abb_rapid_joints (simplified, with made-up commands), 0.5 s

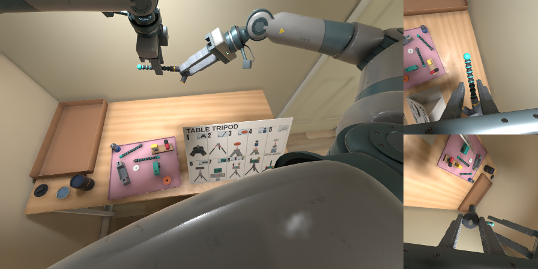R joints 69 66 -72 120 -79 41 -142, 580 -175 1221, 31 76 -57, -25 65 72, 40. L joints 106 8 -99 101 84 -78 160, 609 -84 1243, 35 -6 -94, 85 -40 34, 30. Torso joints 904. Base. Camera 117 -29 1611, 44 -19 -87, -40 -92 0
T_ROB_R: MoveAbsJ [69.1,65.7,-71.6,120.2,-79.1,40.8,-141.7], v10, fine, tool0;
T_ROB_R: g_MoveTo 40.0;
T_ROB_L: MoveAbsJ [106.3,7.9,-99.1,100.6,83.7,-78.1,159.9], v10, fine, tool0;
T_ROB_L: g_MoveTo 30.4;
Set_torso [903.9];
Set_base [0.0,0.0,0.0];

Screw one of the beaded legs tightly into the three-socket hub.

T_ROB_R: MoveAbsJ [69.9,65.0,-72.3,117.5,-72.4,42.5,-120.2], v30, fine, tool0;
T_ROB_R: g_MoveTo 30.9;
T_ROB_L: MoveAbsJ [103.8,13.3,-102.7,108.5,83.2,-75.4,126.9], v150, fine, tool0;
Set_base [0.2,0.0,0.0];
